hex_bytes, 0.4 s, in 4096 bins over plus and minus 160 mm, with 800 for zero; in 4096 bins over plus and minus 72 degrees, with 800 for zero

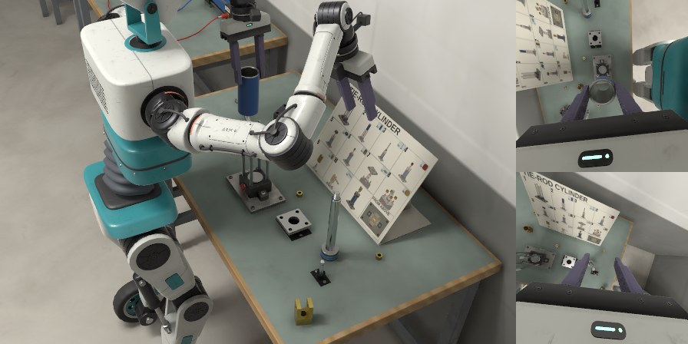R 250 816 1183, 33 94 5, 59 -17 -79, 60. L -17 885 1441, 8 99 -14, -86 -1 -51, 59. Base. Camera 1278, 0 65 76, 100 -1 0

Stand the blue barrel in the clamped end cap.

800800800800800800876A0182A8BE7F78068519DF800800800
